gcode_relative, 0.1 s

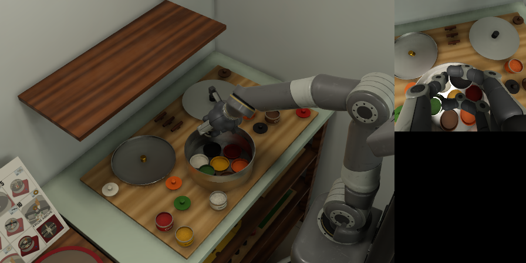R 568 -111 153, 52 -23 -83, -44 -90 -3, 52, tips 0 -37 180, 30 -16 152, 0 38 183, -30 -23 134. Base. Camera 4 872 1321, 37 -58 -73, -86 -50 -4

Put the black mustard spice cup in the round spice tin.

G91 G1 X-0.7 Y0.0 Z-3.2 A0.0 B0.0 C0.0 S37.3
